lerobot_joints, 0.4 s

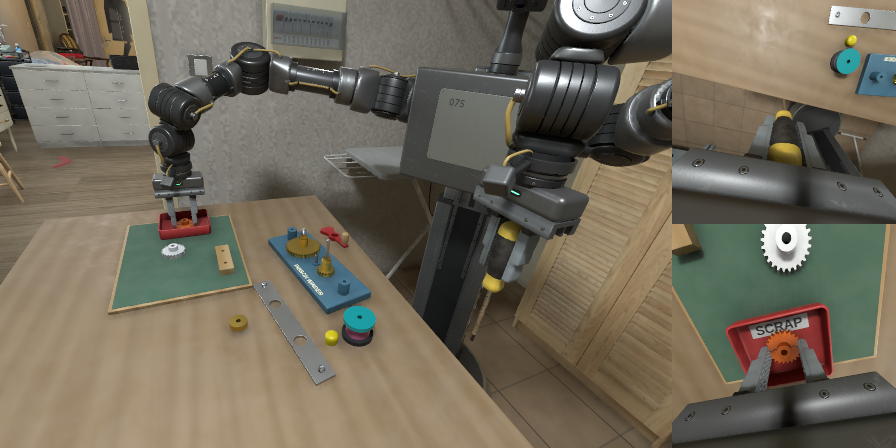R joints 105 55 -129 70 -68 17 -133, 532 -576 38, 0 0 -100, 85 -53 0, 38. L joints 123 18 -113 100 -73 29 139, 520 146 224, 0 0 -100, -52 -85 0, 29. Torso joints 707. Base. Camera 958 156 462, -75 -47 -47, -56 82 8
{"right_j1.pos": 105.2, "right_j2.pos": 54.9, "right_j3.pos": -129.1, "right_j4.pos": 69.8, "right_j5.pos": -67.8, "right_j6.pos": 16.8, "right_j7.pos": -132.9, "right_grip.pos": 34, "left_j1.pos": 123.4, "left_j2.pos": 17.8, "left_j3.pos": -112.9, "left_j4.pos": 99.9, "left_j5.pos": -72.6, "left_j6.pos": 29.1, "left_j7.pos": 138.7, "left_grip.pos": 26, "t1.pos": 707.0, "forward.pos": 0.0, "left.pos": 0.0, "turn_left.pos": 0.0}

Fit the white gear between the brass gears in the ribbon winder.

{"right_j1.pos": 108.0, "right_j2.pos": 50.9, "right_j3.pos": -128.0, "right_j4.pos": 68.0, "right_j5.pos": -72.0, "right_j6.pos": 19.0, "right_j7.pos": -131.8, "right_grip.pos": 34, "left_j1.pos": 123.3, "left_j2.pos": 17.8, "left_j3.pos": -113.0, "left_j4.pos": 99.6, "left_j5.pos": -72.6, "left_j6.pos": 29.2, "left_j7.pos": 138.4, "left_grip.pos": 0, "t1.pos": 707.0, "forward.pos": 0.0, "left.pos": 0.0, "turn_left.pos": 0.0}
